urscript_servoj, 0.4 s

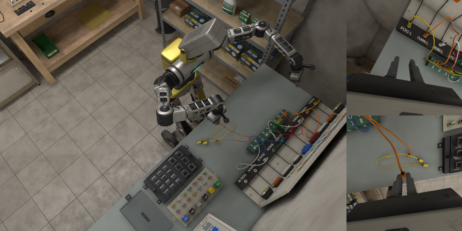R joints 125 38 -115 117 -73 75 71, 394 -135 1044, 12 0 -99, 0 -100 0, 12. L joints 103 59 -105 75 -95 68 33, 581 437 1013, 39 11 -91, 27 -96 0, 28. Torso joints 419. Base. Camera 726 -736 2469, -34 29 -89, 71 70 -5
servoj([2.1890, 0.6718, -2.0051, 2.0401, -1.2679, 1.3124, 1.2450]) # right
rq_move(228) # right
servoj([1.8032, 1.0333, -1.8242, 1.3049, -1.6645, 1.1909, 0.5703]) # left
rq_move(191) # left
set_torso([0.419])
set_base([0.000, 0.000, 0.0000])

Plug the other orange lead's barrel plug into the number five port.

servoj([2.0295, 0.4575, -2.0352, 1.8976, -1.4835, 1.1409, 1.2811]) # right
rq_move(255) # right
servoj([1.8039, 1.0336, -1.8238, 1.3053, -1.6640, 1.1921, 0.5701]) # left
set_torso([0.418])
set_base([0.000, 0.000, 0.0001])
